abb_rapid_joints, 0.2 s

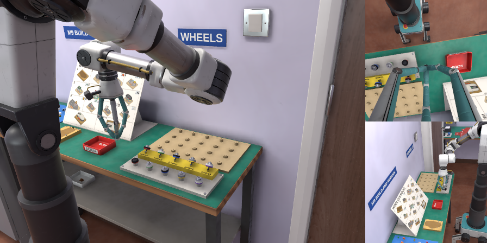R joints 53 13 -90 121 53 -100 49, 330 113 103, 1 3 -100, 57 82 2, 0, tips 0 -4 199, 6 3 200, -6 4 200. Torso joints 487. Camera -268 -622 545, 73 55 -40, 58 -81 -5
MoveAbsJ [52.9,13.1,-90.1,121.2,53.3,-99.5,49.4], vmax, fine, tool0;
g_MoveTo 0.0;
Set_thumb [0.0,-3.9,198.8];
Set_index [6.2,3.5,199.7];
Set_middle [-5.8,3.7,199.6];
Set_torso [486.7];

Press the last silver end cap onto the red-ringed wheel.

MoveAbsJ [52.9,21.6,-90.6,127.5,53.4,-99.0,48.0], vmax, fine, tool0;
g_MoveTo 6.0;
Set_thumb [0.0,7.0,194.7];
Set_index [-9.7,-5.5,192.6];
Set_middle [9.2,-5.2,193.2];
